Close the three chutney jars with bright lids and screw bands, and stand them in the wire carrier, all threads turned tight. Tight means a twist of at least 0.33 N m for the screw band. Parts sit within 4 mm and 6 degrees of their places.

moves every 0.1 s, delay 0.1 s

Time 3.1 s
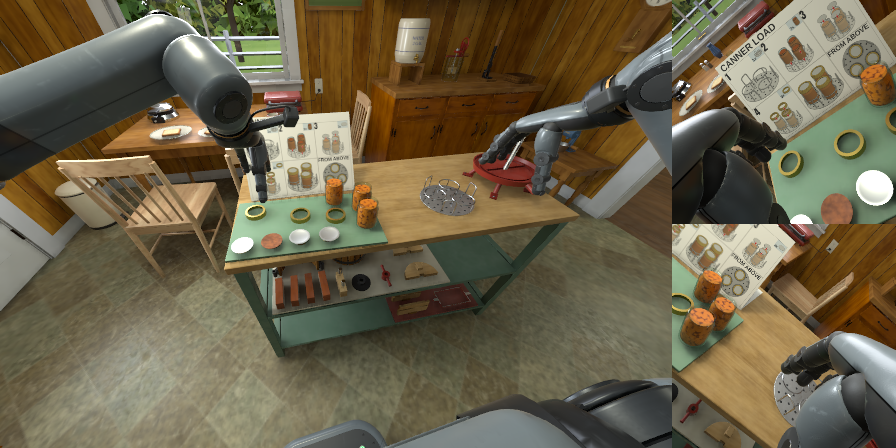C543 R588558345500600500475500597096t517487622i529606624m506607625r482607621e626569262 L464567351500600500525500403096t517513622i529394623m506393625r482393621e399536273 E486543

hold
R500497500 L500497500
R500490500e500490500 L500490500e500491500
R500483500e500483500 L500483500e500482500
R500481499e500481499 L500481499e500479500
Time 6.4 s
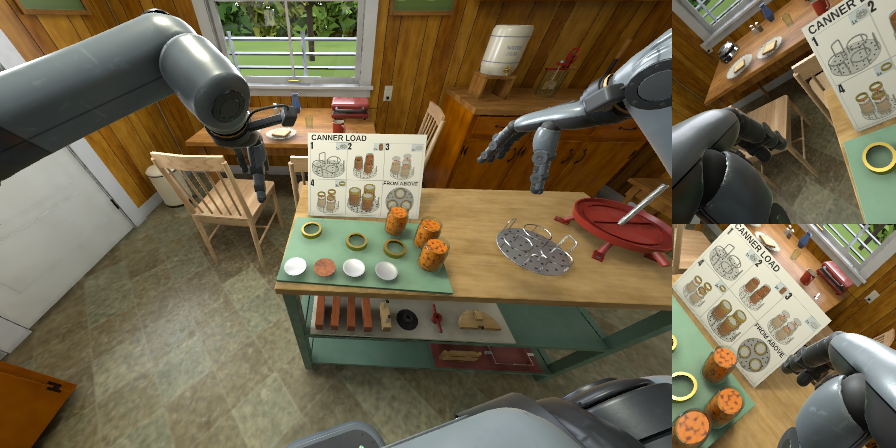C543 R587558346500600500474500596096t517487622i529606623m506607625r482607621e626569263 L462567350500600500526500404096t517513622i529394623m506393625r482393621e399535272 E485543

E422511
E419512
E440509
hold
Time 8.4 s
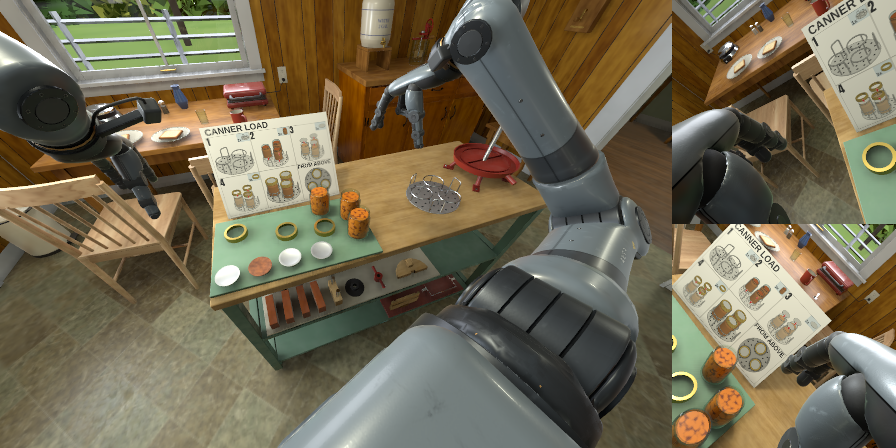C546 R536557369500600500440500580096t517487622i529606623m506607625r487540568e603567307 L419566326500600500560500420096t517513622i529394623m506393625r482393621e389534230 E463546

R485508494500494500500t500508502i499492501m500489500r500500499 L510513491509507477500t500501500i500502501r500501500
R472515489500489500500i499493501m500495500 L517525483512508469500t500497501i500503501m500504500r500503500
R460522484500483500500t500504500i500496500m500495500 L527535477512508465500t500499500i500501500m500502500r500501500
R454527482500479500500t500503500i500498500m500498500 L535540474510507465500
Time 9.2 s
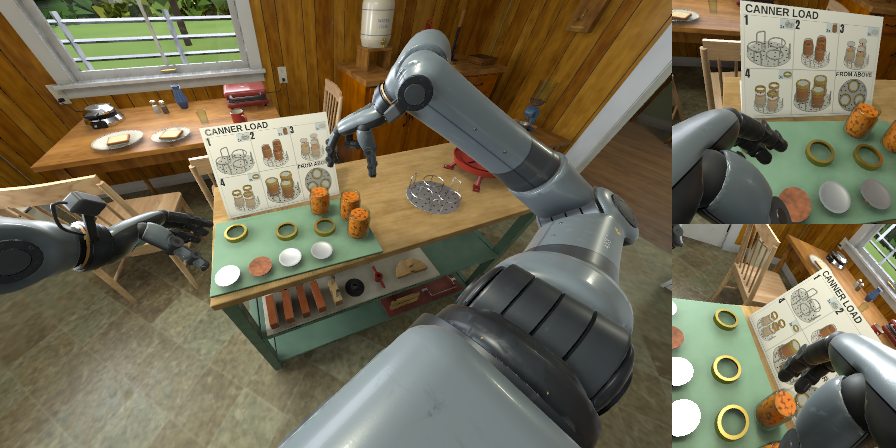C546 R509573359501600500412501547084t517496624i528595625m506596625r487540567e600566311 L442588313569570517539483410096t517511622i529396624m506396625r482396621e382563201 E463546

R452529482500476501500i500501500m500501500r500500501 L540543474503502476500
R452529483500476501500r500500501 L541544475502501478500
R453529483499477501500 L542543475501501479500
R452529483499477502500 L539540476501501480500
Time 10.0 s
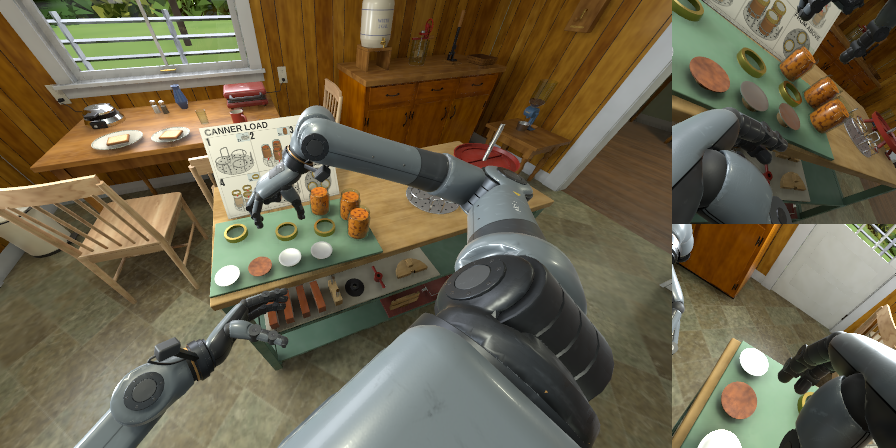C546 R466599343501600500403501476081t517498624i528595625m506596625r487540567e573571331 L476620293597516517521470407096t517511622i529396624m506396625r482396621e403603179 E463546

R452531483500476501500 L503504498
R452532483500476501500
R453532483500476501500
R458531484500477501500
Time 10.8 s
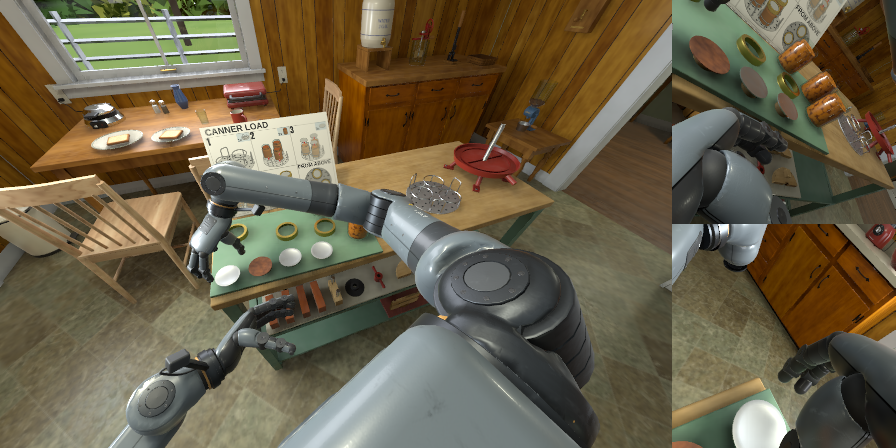C546 R431624329501600500438500421081t517498624i528595625m506596625r487540567e528584333 L478623291598512517520469407096t517511622i529396624m506396625r482396621e407606177 E463546

R499503499
hold
hold
R500508501
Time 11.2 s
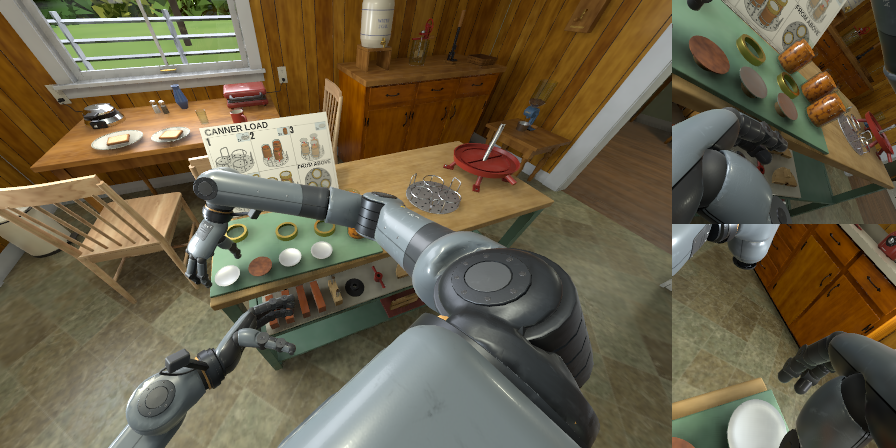C546 R428628328500600500445500417081t517498624i528595625m506596625r487540567e525585332 L478623291598512517520469407096t517511622i529396624m506396625r482396621e407606177 E463546

R500517500t500501500i500498500m500497500
R500519500t500503500i500496500m500496500
R500515500t500503500m500495500
R500510500t500503500i500496500m500496500
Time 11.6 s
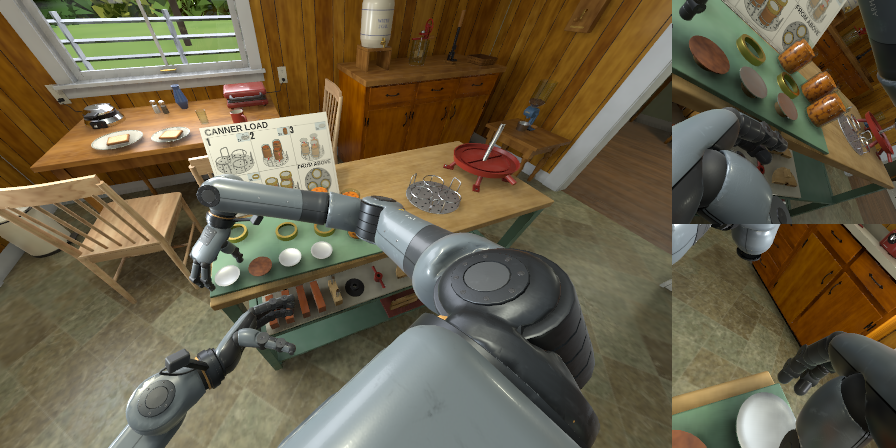C546 R428634328500600500445500417077t517499624i528593625m506593625r487540567e525587331 L478623291598512517520469407096t517511622i529396624m506396625r482396621e407606177 E463546

R500506500t500503500
Rt500499500i500501500m500499500
Rt500501500i500501500m500499500r500500499
Rt500503500i500497500m500497500r500500499
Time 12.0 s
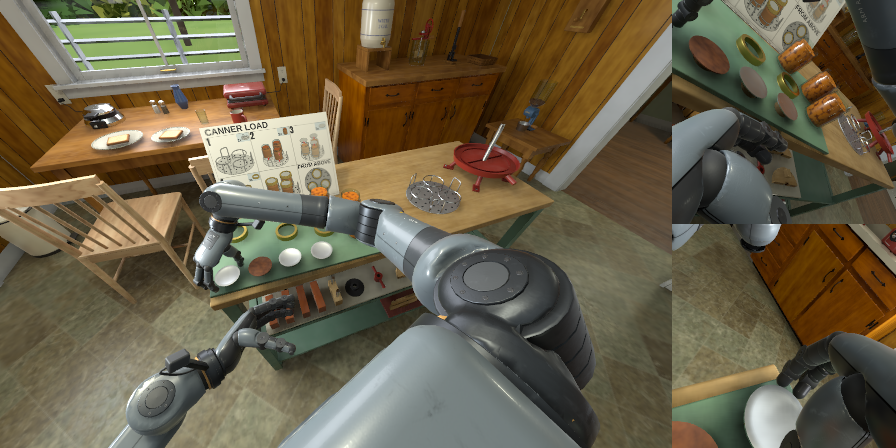C546 R428637328500600500445500417072t517502624i528590625m506590625r487540567e525588330 L478623291598512517520469407096t517511622i529396624m506396625r482396621e407606177 E463546

R500500500t500503500m500495500r500500501
Rt500503500i500496500r500500501
Rt500503500i500496500m500497500
hold
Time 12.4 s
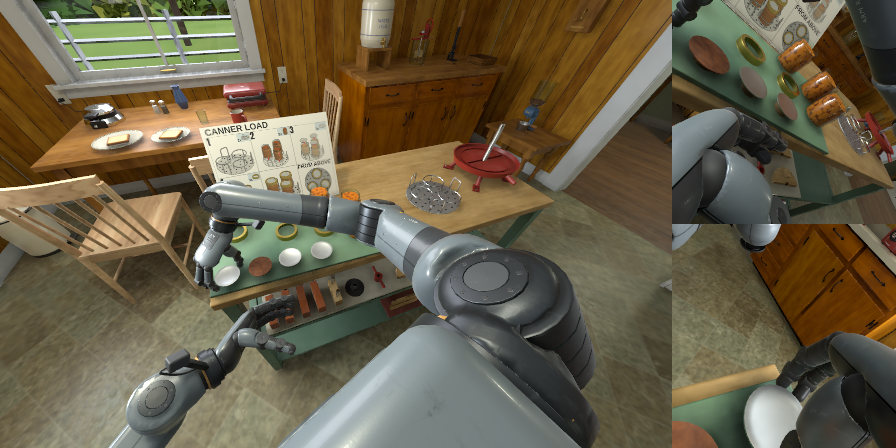C546 R428637328500600500445500417064t517505624i527586625m506585625r487540567e525588330 L478623291598512517520469407096t517511622i529396624m506396625r482396621e407606177 E463546

Rt500503500
Rt500499500i500500499
Rt499500500m500499500r500500498
Rt500501500i500499500m500498500
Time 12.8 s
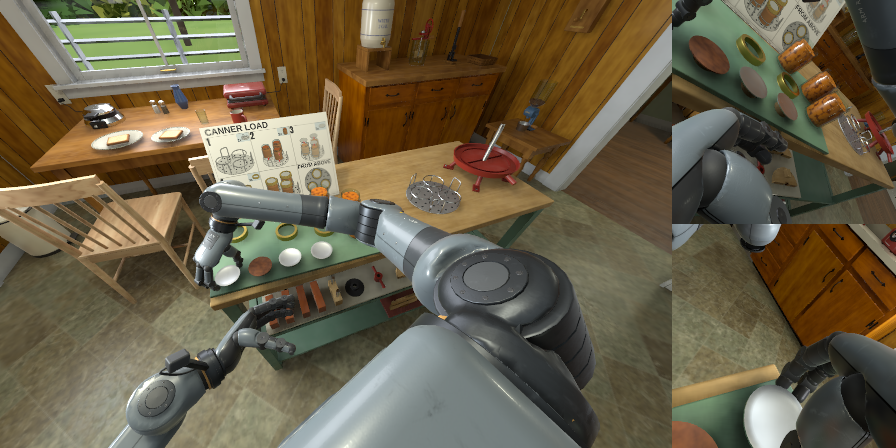C546 R428637328500600500445500417062t517506624i527585624m506584625r487540567e525588330 L478623291598512517520469407096t517511622i529396624m506396625r482396621e407606177 E463546

Rr500500498
hold
Rr500500499
hold
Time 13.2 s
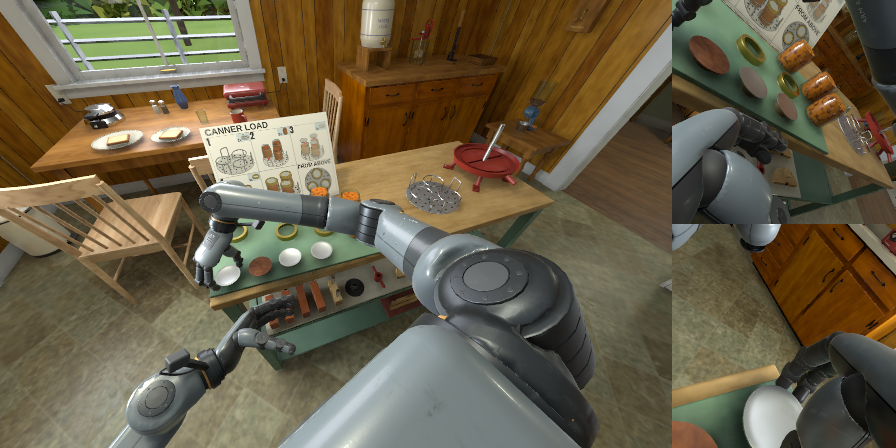C546 R428637328500600500445500417061t517506624i527584625m506583625r487540564e525588330 L478623291598512517520469407096t517511622i529396624m506396625r482396621e407606177 E463546

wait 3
R502490500
R506479502
R522472510t499501500
R539471518e535488511
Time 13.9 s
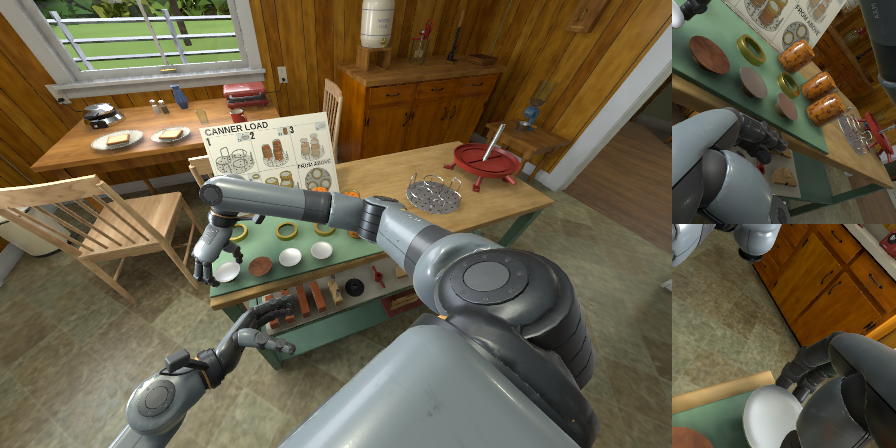C546 R429632328500600500445500417061t517506624i527584625m506583625r487540564e526587331 L478623291598512517520469407096t517511622i529396624m506396625r482396621e407606177 E463546

R549475522e543487510
R553479524500500499500t500501500
R554483525
R554485525
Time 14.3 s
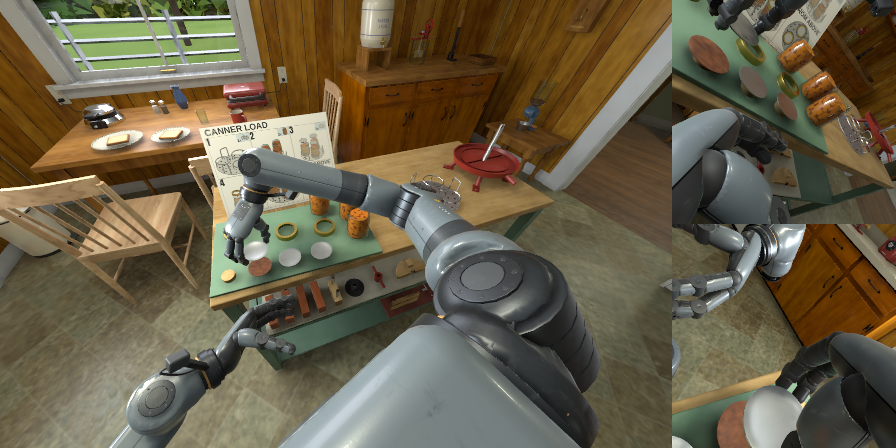C546 R451620339499600501444500417061t516506624i527584625m506583625r487540564e544582335 L478623291598512517520469407096t517511622i529396624m506396625r482396621e407606177 E463546

R555486525
R556487525t501502500
R556489525
R556490526
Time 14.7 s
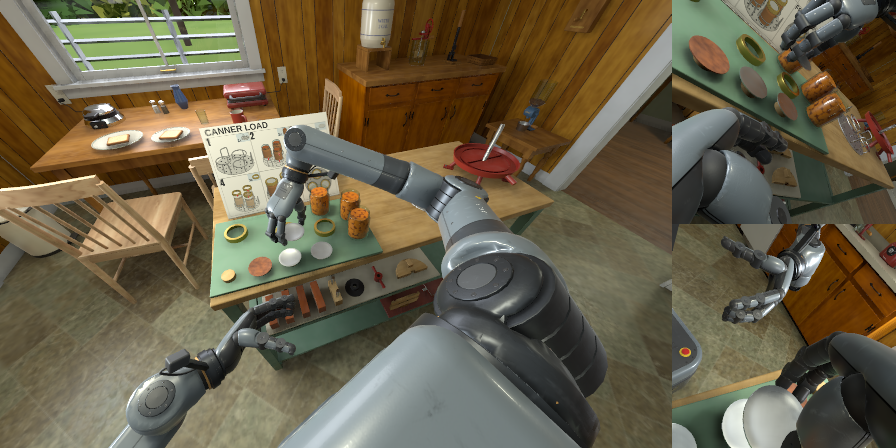C546 R475614350500600501444500417061t517506624i527584625m506583625r487540564e562577334 L478623291598512517520469407096t517511622i529396624m506396625r482396621e407606177 E463546

R556491526i500499500e532481491
R555492526e529481490
R554494525e525481490
R550496523e520486490
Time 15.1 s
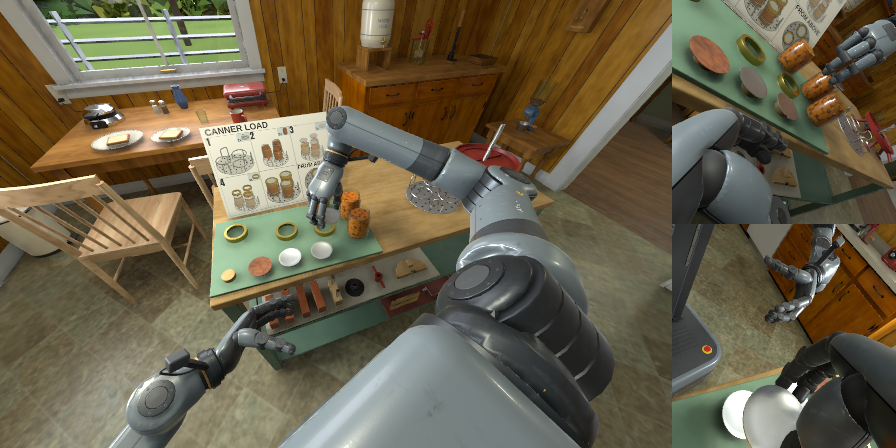C546 R499610361500600500444500417061t517506624i527584625m506583625r487540564e577569330 L478623291598512517520469407096t517511622i529396624m506396625r482396621e407606177 E463546

R543498520e515488492
R534502516e510493494
R523505511e506497496
R514506507
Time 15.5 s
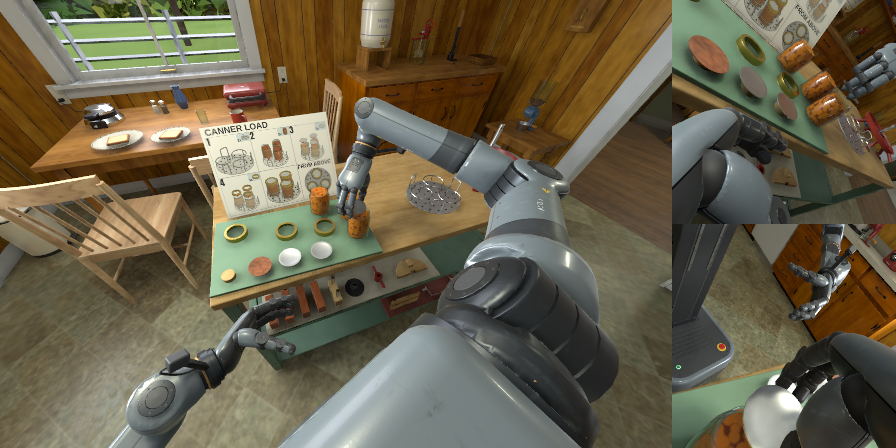C546 R517610369500600500444500417061t517506624i527584625m506583625r487540564e584564326 L478623291598512517520469407096t517511622i529396624m506396625r482396621e407606177 E463546

R507504503
hold
hold
hold
R499505500
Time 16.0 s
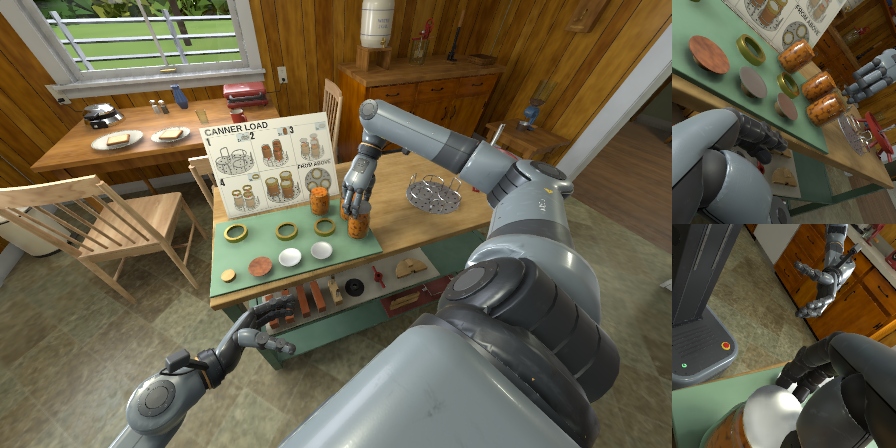C546 R520612371500600500444500417061t517506624i527584625m506583625r487540564e585564326 L478623291598512517520469407096t517511622i529396624m506396625r482396621e407606177 E463546

R500510501500500499500
R500510501
R500508500
R500506500
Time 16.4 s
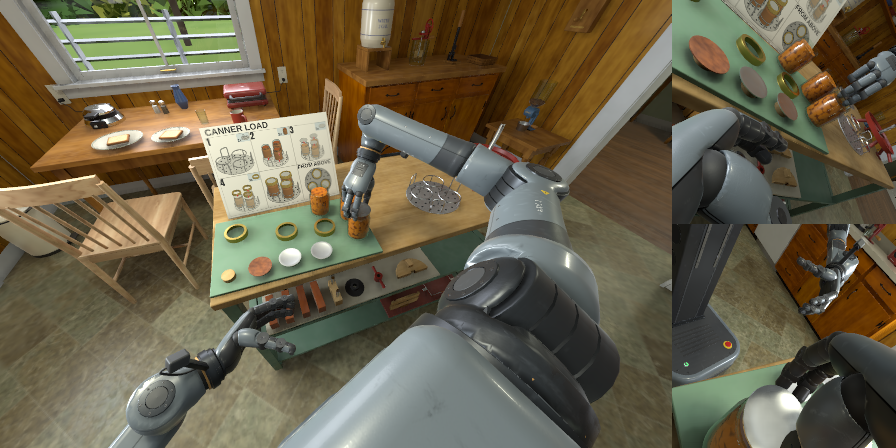C546 R519615371501600500444501417061t517506624i527584625m506583625r487540564e585565326 L478623291598512517520469407096t517511622i529396624m506396625r482396621e407606177 E463546

R500504500t499501500
Rt500501500
Rt500499500i500501500m500501500
Rt500498500i500502500m500502500
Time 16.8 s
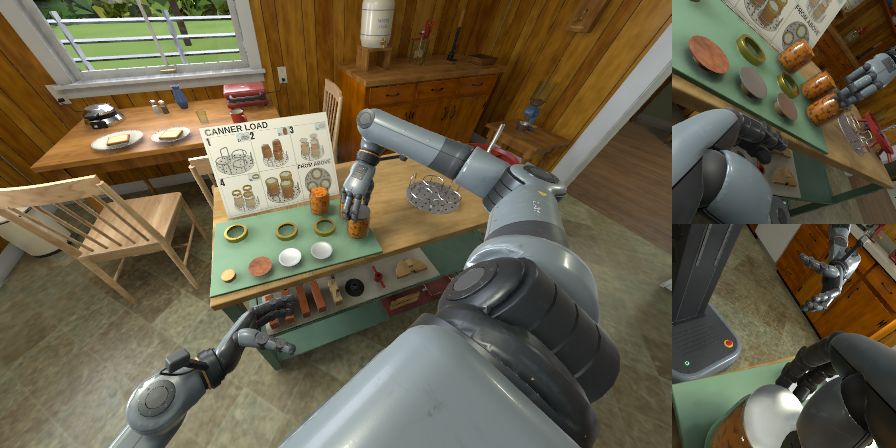C546 R520617371501600500444501417062t517506624i527585625m506584625r487540564e585566326 L478623291598512517520469407096t517511622i529396624m506396625r482396621e407606177 E463546

Rt500497500i500503500m500503500
Rt500496500i501505500m500506500
Ri500505500m500507500r500500501
Rt500499500m500505500r500500502
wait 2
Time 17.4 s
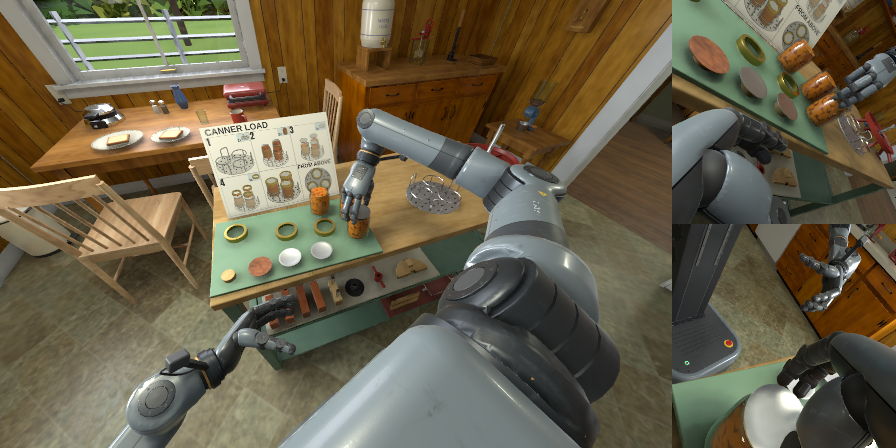C546 R520617371501600500444501417072t517502624i528591625m506591625r487540566e585566326 L478623291598512517520469407096t517511622i529396624m506396625r482396621e407606177 E463546

R500490499500498500500r500500501
R495481499500497500500t500496500i500504500m500503500
R477483500500495501500t500493500i501507500m500507500
R457491500500493501500
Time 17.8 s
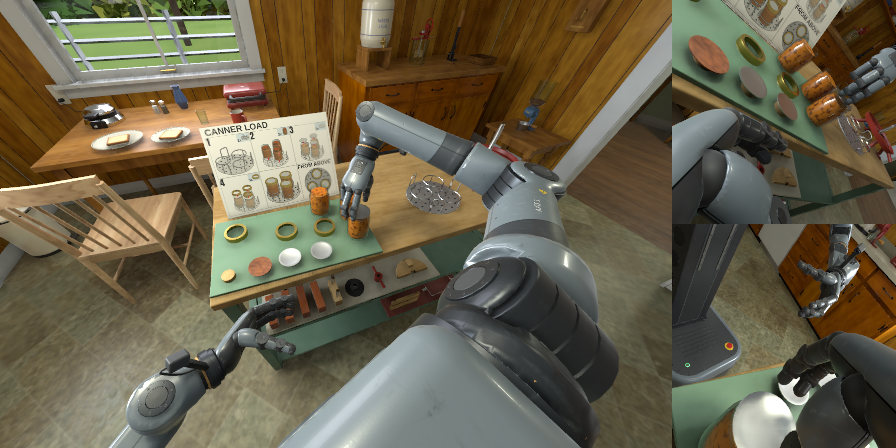C546 R519613371501600500446501416074t517501624i528592625m506592625r487540567e584565326 L478623291598512517520469407096t517511622i529396624m506396625r482396621e407606177 E463546

R446502501500492500500
R443511501500492500500
R444517500501492500500
R445521500501491501500
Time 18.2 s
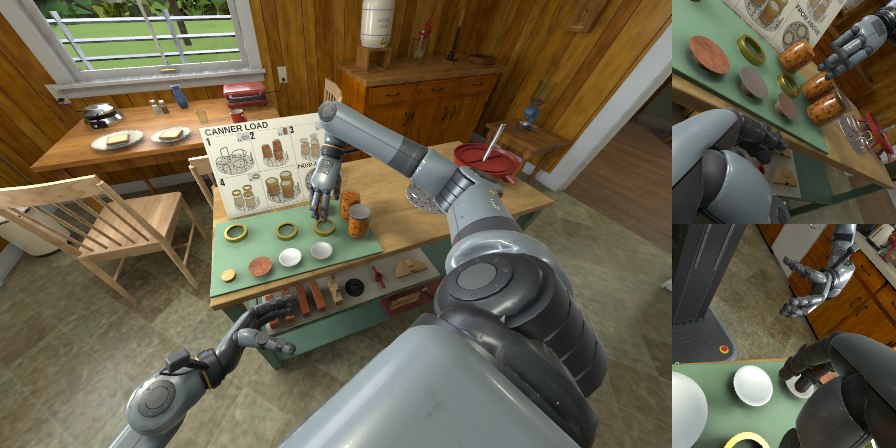C546 R494614371501600500458500409086t517495624i528598625m506598625r487540567e567572334 L478623291598512517520469407096t517511622i529396624m506396625r482396621e407606177 E463546

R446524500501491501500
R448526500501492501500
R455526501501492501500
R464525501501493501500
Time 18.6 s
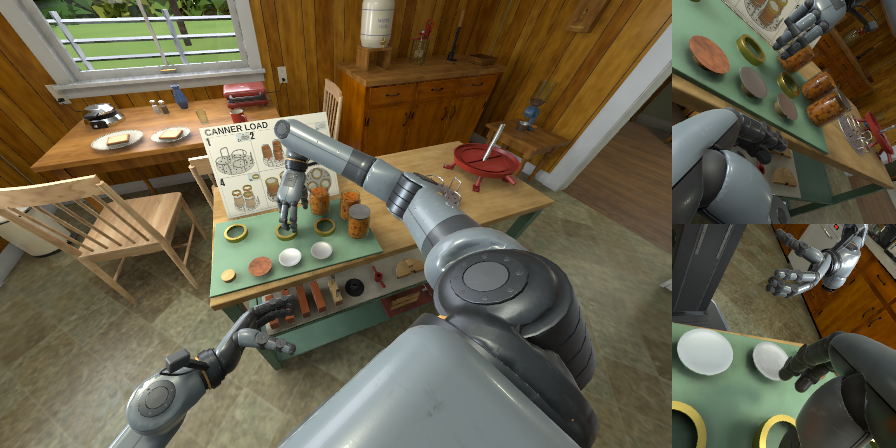C546 R471624370500600500470500404086t517495624i528598625m506598625r487540567e543577337 L478623291598512517520469407096t517511622i529396624m506396625r482396621e407606177 E463546

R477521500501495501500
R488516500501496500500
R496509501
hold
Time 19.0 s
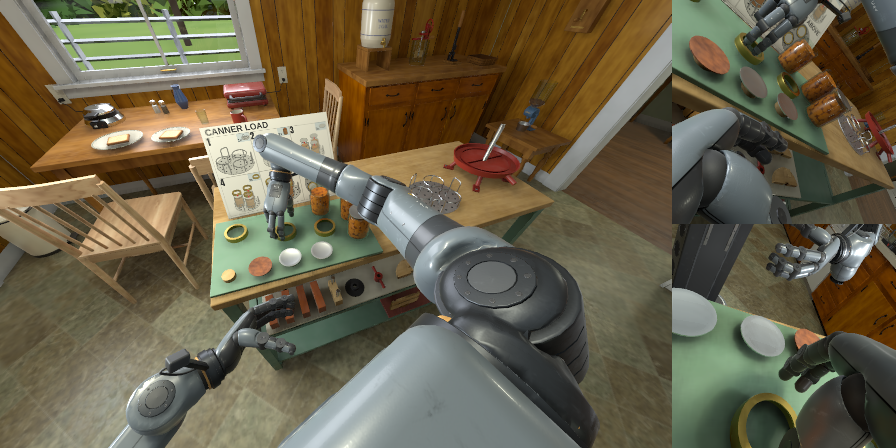C546 R462632370500600500478500402086t517495624i528598625m506598625r487540567e527578335 L478623291598512517520469407096t517511622i529396624m506396625r482396621e407606177 E463546

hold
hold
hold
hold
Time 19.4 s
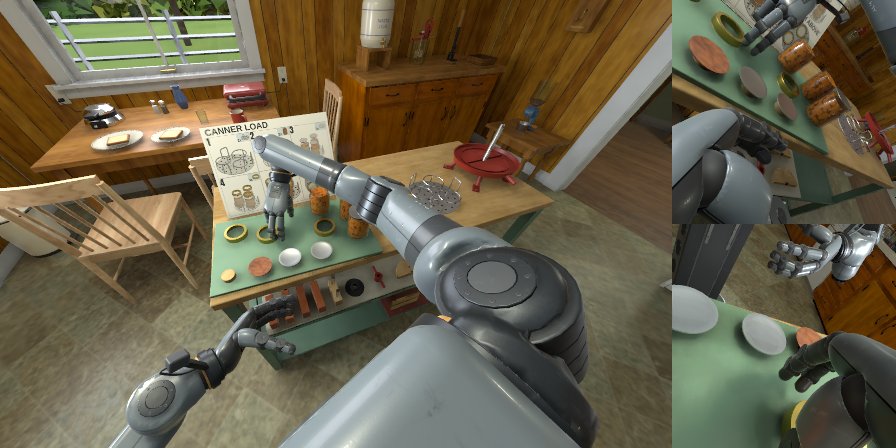C546 R462633371500600501478501402086t517495624i528598625m506598625r487540567e527578335 L478623291598512517520469407096t517511622i529396624m506396625r482396621e407606177 E463546

R492496498
R482493497
R472496495
R466502493499500501500
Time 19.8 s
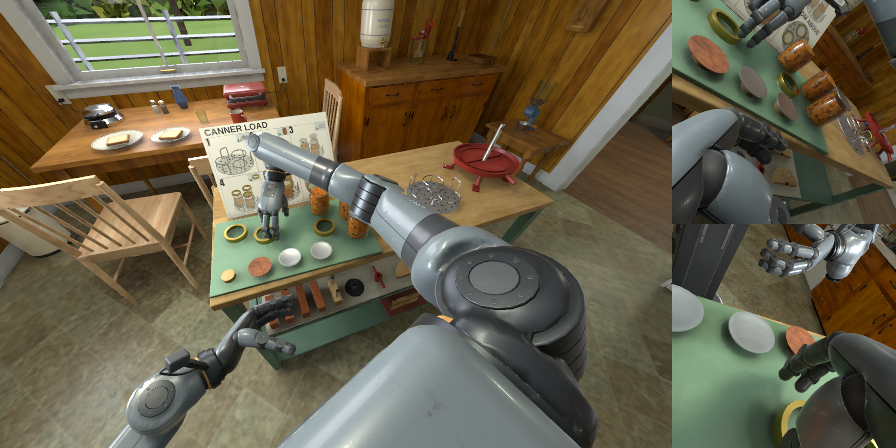C546 R458631370500600500478500402086t517495624i528598625m506598625r487540567e523577335 L478623291598512517520469407096t517511622i529396624m506396625r482396621e407606177 E463546

R471504494
R481504497
R492503499
hold
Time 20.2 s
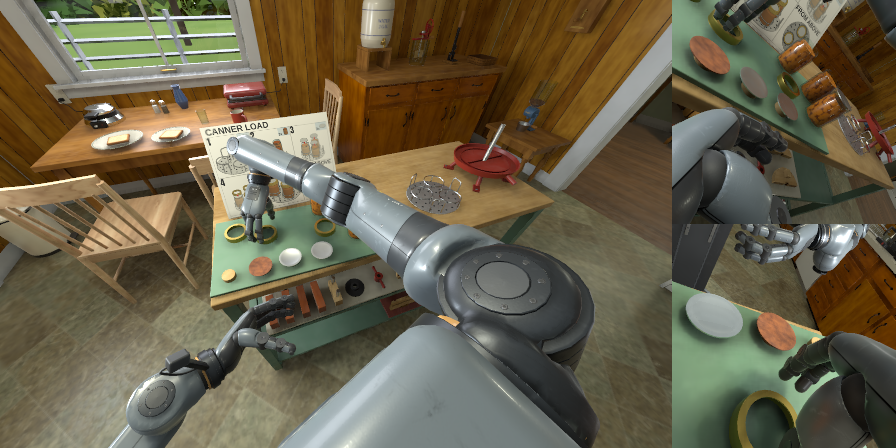C546 R446633367499600499478499402086t517495624i528598625m506598625r487540567e509573331 L478623291598512517520469407096t517511622i529396624m506396625r482396621e407606177 E463546

R500500500
hold
R499501500
R499506499500501499500
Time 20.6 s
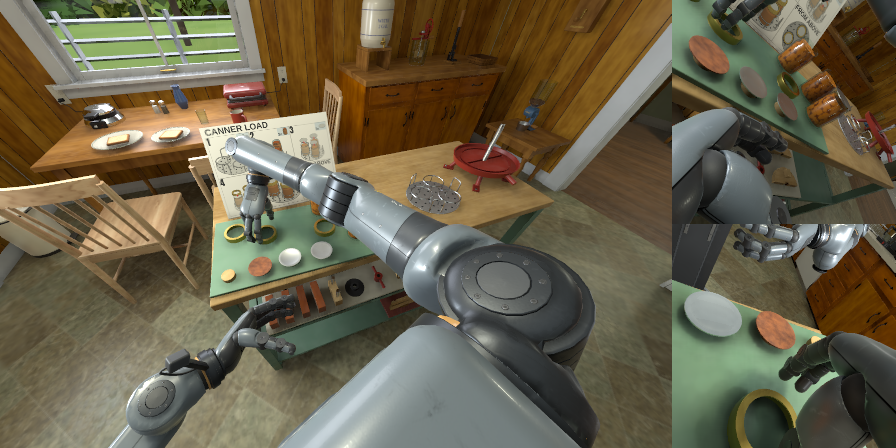C546 R446633367499600500478499402086t517495624i528598625m506598625r487540567e508572330 L478623291598512517520469407096t517511622i529396624m506396625r482396621e407606177 E463546

R499510497501501499500
R499512498
R500511500
R499506500
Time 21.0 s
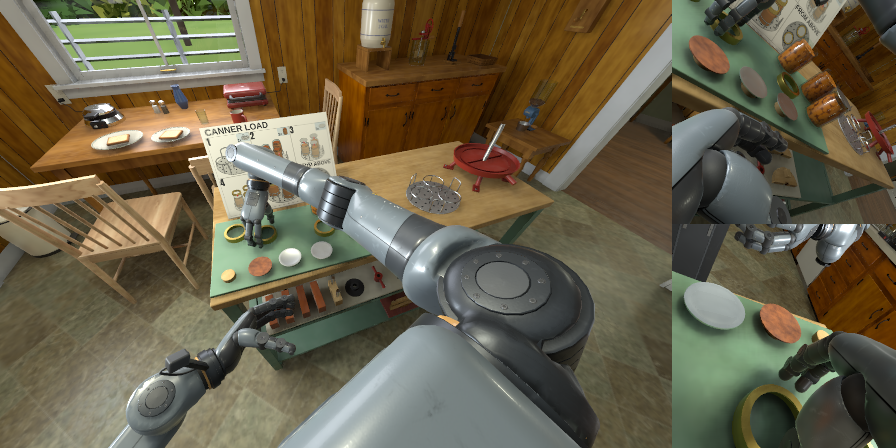C546 R445637367500600500477500403086t517495624i528598625m506598625r487540567e507574329 L478623291598512517520469407096t517511622i529396624m506396625r482396621e407606177 E463546

R499504500
hold
hold
hold
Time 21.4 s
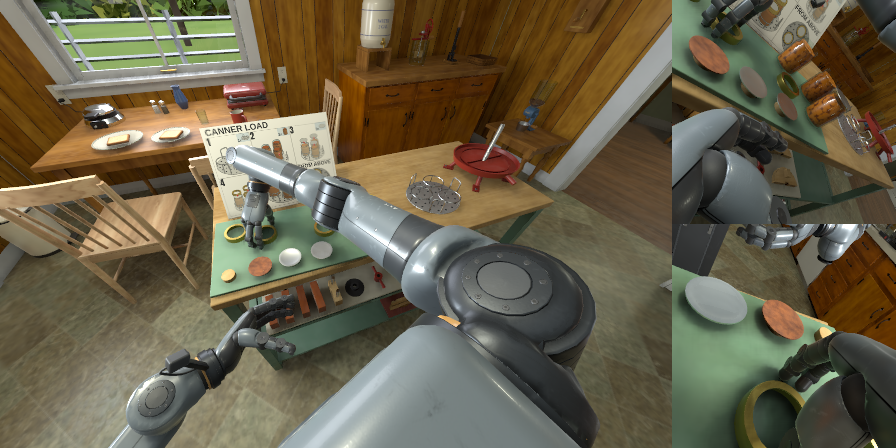C546 R445639367500600500477500403086t517495624i528598625m506599624r487540567e504573328 L478623291598512517520469407096t517511622i529396624m506396625r482396621e407606177 E463546

Rt500504500i499494500m500494500
Rt500510500i499489500m500489500
Rt500510500i499488500m500488500
Rt500510499i499489500m500488500
Rt501500500i500499500m500500501
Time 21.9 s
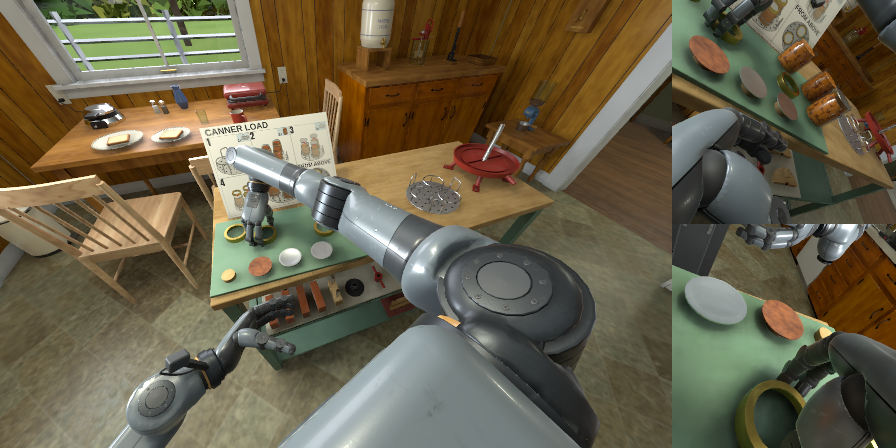C546 R445639367500600500477500403068t517504624i527588625m506589624r487540567e504573328 L478623291598512517520469407096t517511622i529396624m506396625r482396621e407606177 E463546

Rt501506501i500497500m500500501r500500498
Rt501513501i500495500m500498500r500500497
Rt500516500i500493500m500496499r500500497
Rt500516499i499491500m500494499r500500497
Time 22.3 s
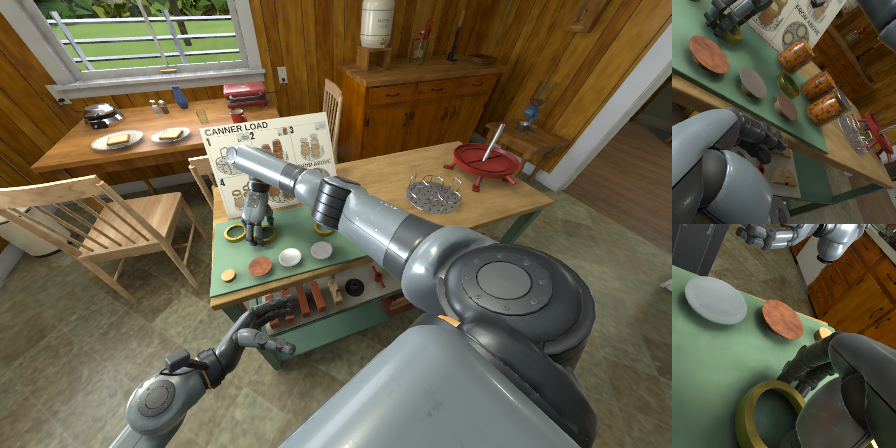C546 R445639367500600500477500403066t517505624i527588625m506588625r487540564e504573328 L478623291598512517520469407096t517511622i529396624m506396625r482396621e407606177 E463546

Ri499490500m500493499r500500497
Rr500500497
Rt502515500r500500497
hold
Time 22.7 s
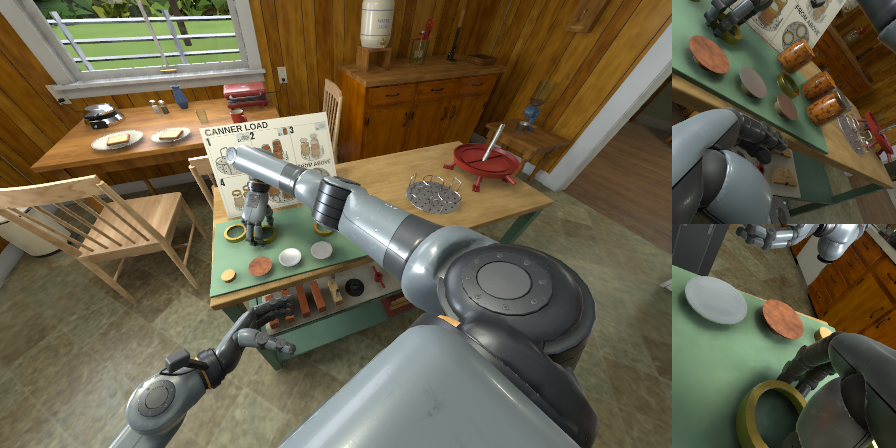C546 R445639367500600500477500403065t516506624i527587625m506588624r487540561e504573328 L478623291598512517520469407096t517511622i529396624m506396625r482396621e407606177 E463546

R501495500500499500500t503524498i499486499m500489499r500501498
R503485500500498500500t503531496i499482499m500486498r500501498
R513476500501497500500t503532496m500486498e533502516
R528472500502496499500t503533495i499481498m500485497r500501498
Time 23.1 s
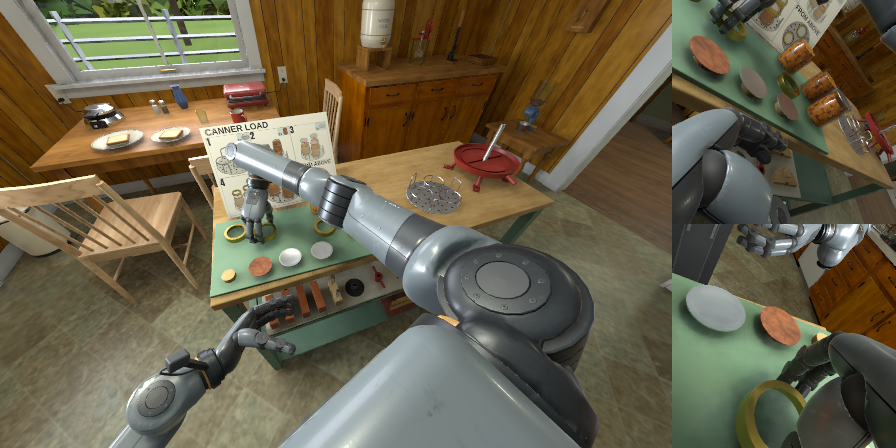C546 R446634367500600500479500402064t516506624i527587625m506587624r487541558e507574329 L478623291598512517520469407096t517511622i529396624m506396625r482396621e407606177 E463546

R541472500502495499500
R550473501502494500500r500501499e558495516
R556474501502493500500e561482514
R559476500502492499500e559476508
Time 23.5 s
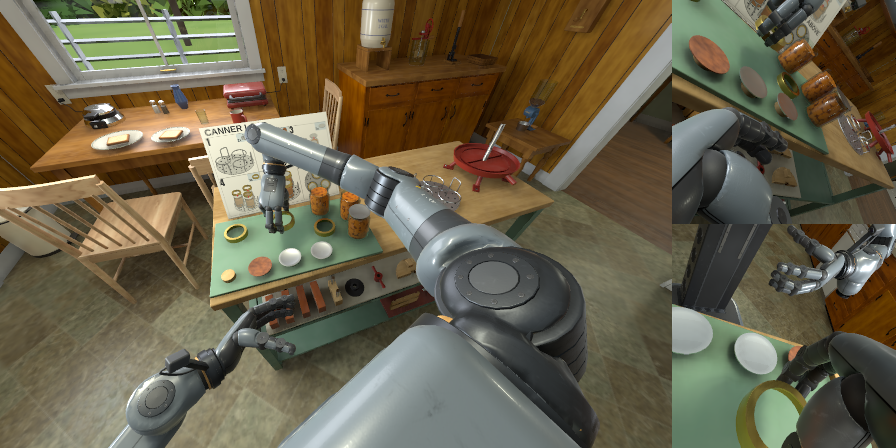C546 R465622368500600505487505401064t516506624i527586625m506587624r486542556e531574337 L478623291598512517520469407096t517511622i529396624m506396625r482396621e407606177 E463546

R560478499501492499500e556472502
R561480500501492499500e552475497
R562482501502492499500
R560484501502492500500
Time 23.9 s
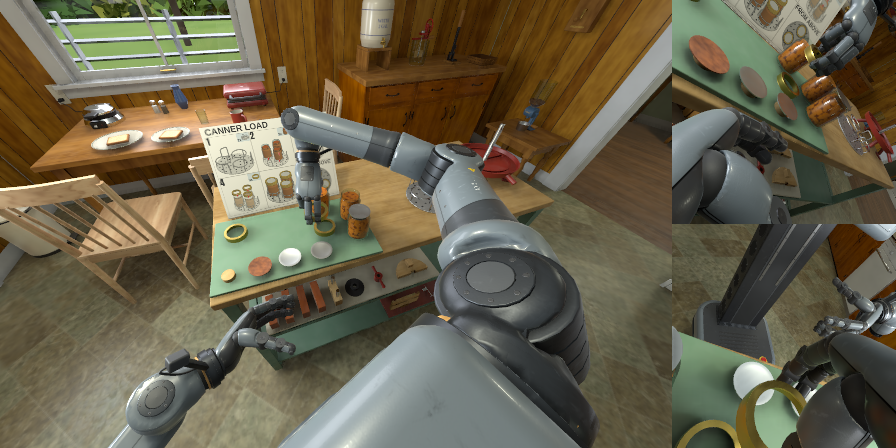C546 R491613368500600509499509400064t516506624i527586625m506587624r486542556e556563339 L478623291598512517520469407096t517511622i529396624m506396625r482396621e407606177 E463546

R557487501502493500500
R550493501502493499500
R540498501502493499500
R526503501501495500500
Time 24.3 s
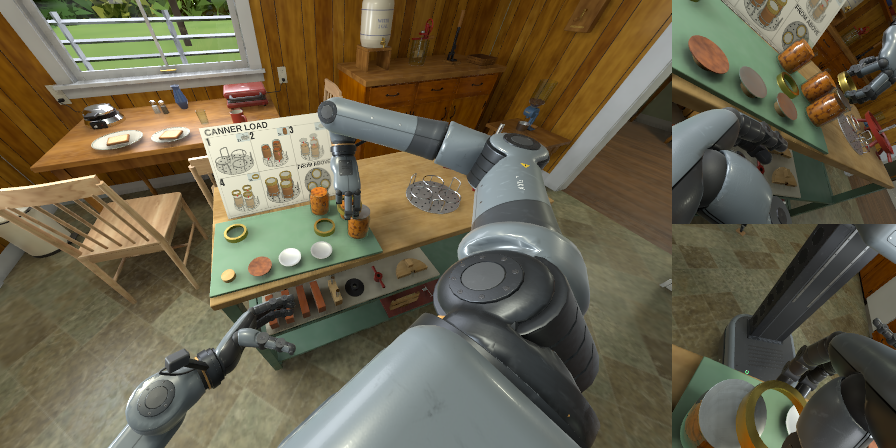C546 R514609369499599513510513401064t516506624i527586625m506587624r486542556e575555333 L478623291598512517520469407096t517511622i529396624m506396625r482396621e407606177 E463546

R515506501500497500500
R507505501
hold
hold
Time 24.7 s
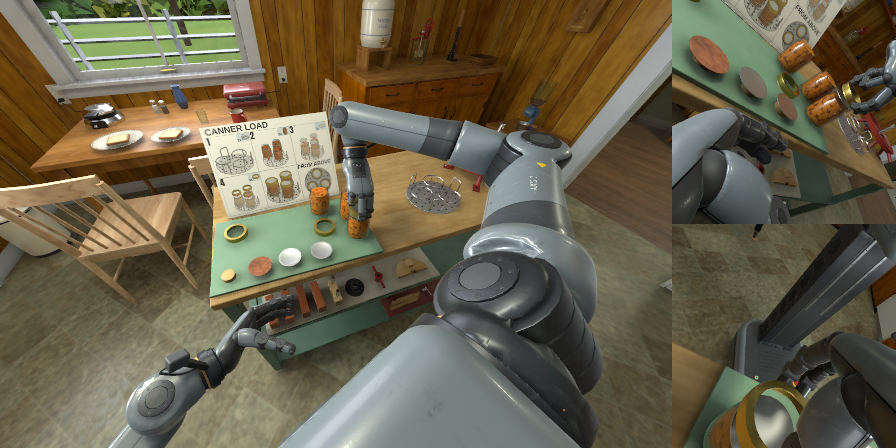C546 R520610369498599514514514402064t516506624i527586625m506587624r486542556e580553330 L478623291598512517520469407096t517511622i529396624m506396625r482396621e407606177 E463546

hold
R500503501500500499500
R500506502
R499507502
R499506502
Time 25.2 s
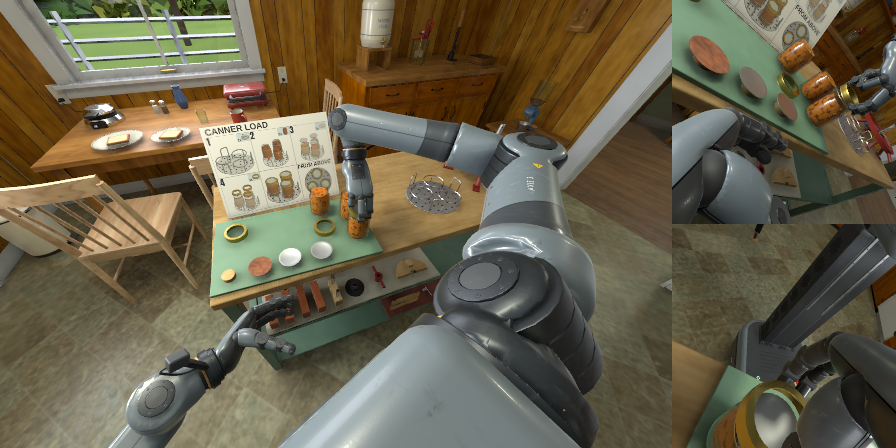C546 R520612370499599514514514402064t516506624i527586625m506587624r486542556e579554330 L478623291598512517520469407096t517511622i529396624m506396625r482396621e407606177 E463546

R500505502
R500504503498500500500
R500503503495500499500
R499503503493500499500
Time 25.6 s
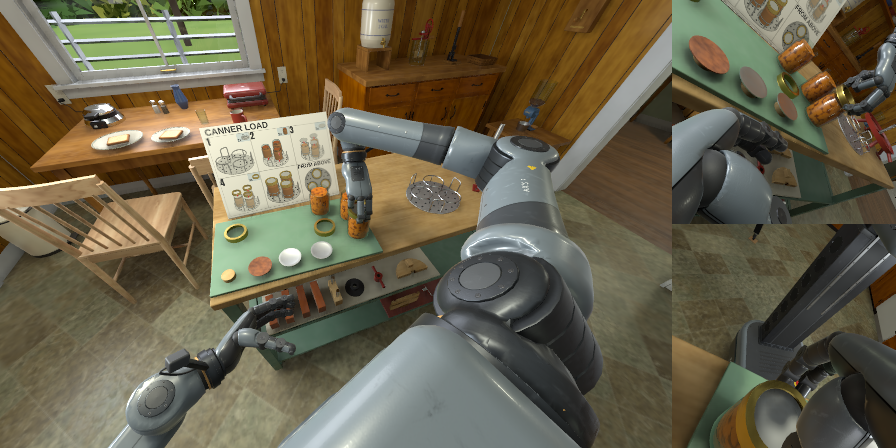C546 R520614371499599511514511402064t516506624i527586625m506587624r486542556e578556331 L478623291598512517520469407096t517511622i529396624m506396625r482396621e407606177 E463546

R499504502492500499500e490503505
R499504500493500499500e489500506
hold
hold
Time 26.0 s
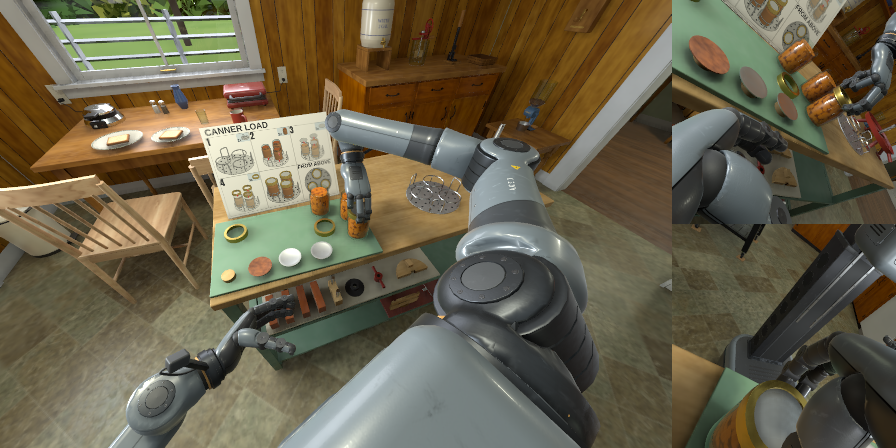C546 R520616371501600500514500401064t516506624i527586624m506586624r486542556e573557333 L478623291598512517520469407096t517511622i529396624m506396625r482396621e407606177 E463546

R500500499500500500500
hold
R500501500500502500500
R500502500500513500500
R500503499500527500500
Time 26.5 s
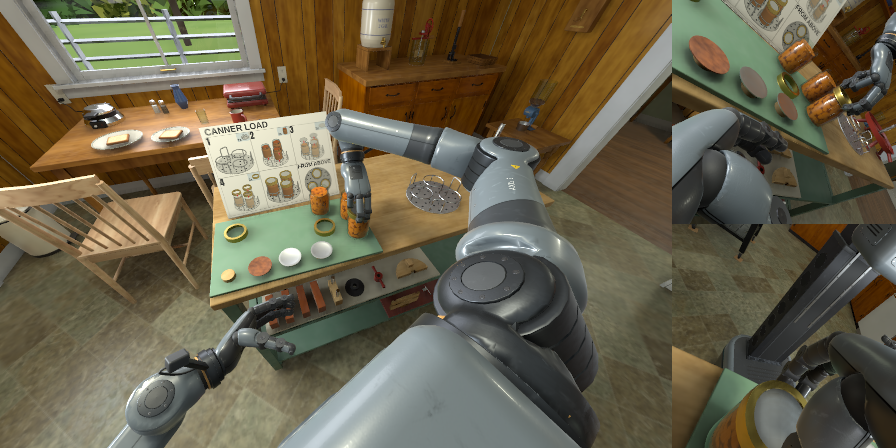C546 R520616371501600500511500401064t516506624i527586624m506586624r486542556e573557333 L478622291598512517520469407096t517511622i529396624m506396625r482396621e407606177 E463546

R500503500500540500500
R500503500500548500500
R500504500500551500500
R500504500500551500500t504533496i499483499m500486499
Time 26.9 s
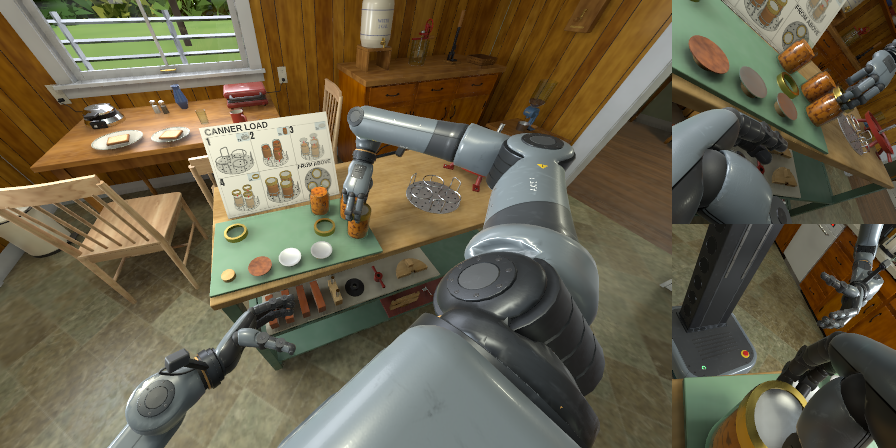C546 R519616371501600500451501413064t516505623i527586624m506586624r486542556e581554329 L478622291598512517520469407096t517511622i529396624m506396625r482396621e407606177 E463546

R500504500500551500500
R500504500501552500500
R501505500501552500500
R501505500500552500500
